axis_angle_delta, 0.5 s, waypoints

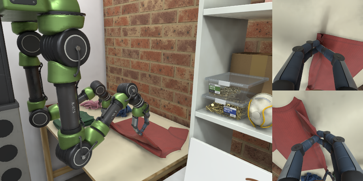R 441 -173 113, 0 0 -100, -98 18 0, 0, tips 0 -4 146, 12 6 147, -12 3 147. L 461 162 58, 0 0 -100, 99 10 0, 0, tips 0 5 145, 12 -3 147, -12 -4 147. Base. Camera -162 -878 587, 61 75 -27, 77 -63 0

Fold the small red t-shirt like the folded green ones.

right position: -7.6 -0.4 -2.0; rotation: -0.06 -0.12 0.99 0.8; thumb: 0.0 3.1 -2.2; index: 0.0 -2.6 -1.5; middle: 0.0 -2.6 -1.6
left position: -4.0 0.1 0.0; rotation: -0.33 0.91 -0.27 0.1; thumb: 0.0 -3.2 -2.2; index: 0.0 2.8 -1.6; middle: 0.0 2.6 -1.5
base: 0.0 0.0 0.0
